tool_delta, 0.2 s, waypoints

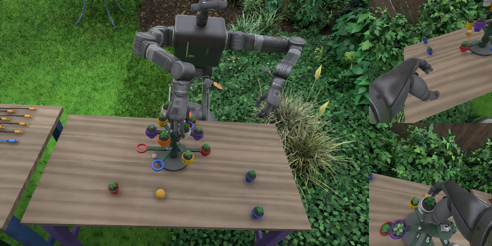R 49 701 601, 20 98 -7, -33 0 -94, 60, tips 15 9 125, 24 84 126, 7 84 126, -10 40 60, -22 39 56. L 437 816 847, -42 91 -1, -1 0 100, 61, tips 15 -9 125, 24 -84 126, 6 -84 126, -10 -40 66, -21 -39 60. Base. Camera 998, 5 74 67, 100 -7 0

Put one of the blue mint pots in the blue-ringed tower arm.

R501500494500500500501t500500500i500500500m500500500r500501503l501500502 L501495501500500499501t500500500i500500500m500500500r500500500l500500500 B500500500
